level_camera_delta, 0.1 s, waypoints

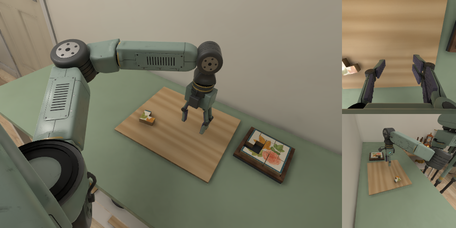R 128 503 511, 1 100 0, 83 0 -56, 68. Base. Camera 581, 6 68 73, 100 -9 0

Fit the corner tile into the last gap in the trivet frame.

R476500513500519501500 B500500500
